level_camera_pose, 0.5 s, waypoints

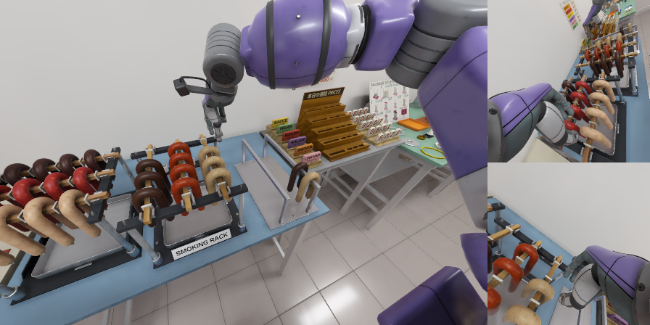R -78 238 412, 4 100 0, -39 1 92, 29, tips 14 25 124, 24 69 126, 6 69 125, -10 40 66. L -529 194 154, 0 100 0, -39 0 -92, 30, tips 15 -24 125, 24 -69 125, 6 -69 125, -10 -40 66. Base. Camera 1312, 0 64 76, 100 0 0
R480559353504600500461501592029t500500500i500500500m500500500r500500500 L368548288500600500461500408030t500500500i500500500m500500500r500500500 B500500500

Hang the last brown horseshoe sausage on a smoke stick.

R526572353502600495460505591029 L368549288500600500461500408030i500501500
